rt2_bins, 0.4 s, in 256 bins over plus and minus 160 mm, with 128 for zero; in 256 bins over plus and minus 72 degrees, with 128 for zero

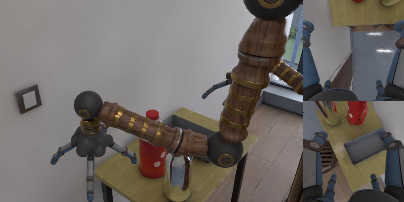R 483 -51 262, 12 50 -86, 69 -66 -29, 195, tips 0 -110 179, 109 0 179, 0 109 179, -109 0 179. L 404 607 276, 23 -3 -97, -42 -91 -7, 195, tips 0 137 159, 137 0 162, 0 -137 162, -137 0 162. Base. Camera -382 801 981, 76 -41 -50, -48 -88 -1

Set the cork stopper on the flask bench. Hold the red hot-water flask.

0 128 123 128 128 128 128 0 128 128 128 128 128 128 128 128 128 128 128 128 128 123 131 128 128 128 0 128 128 128 128 128 128 128 128 128 128 128 128 128 134 127
